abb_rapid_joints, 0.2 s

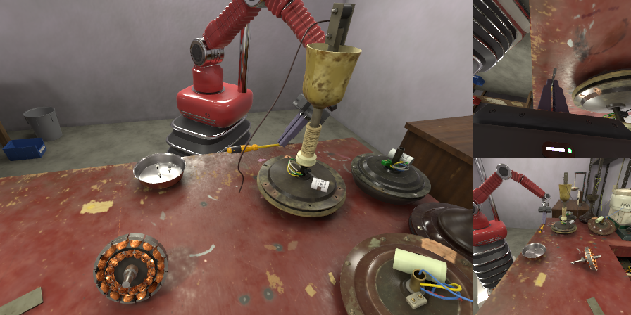R joints -74 46 82 -33 74 131, 318 524 57, 43 -40 -81, 66 75 -1, 5. Camera 1030 728 479, -73 -39 -57, -50 87 4
MoveAbsJ [-74.1,45.6,81.6,-33.2,73.7,131.0], vmax, fine, tool0;
g_MoveTo 4.7;

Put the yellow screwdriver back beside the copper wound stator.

MoveAbsJ [-74.2,45.6,81.6,-33.4,73.9,131.1], vmax, fine, tool0;
g_MoveTo 0.0;
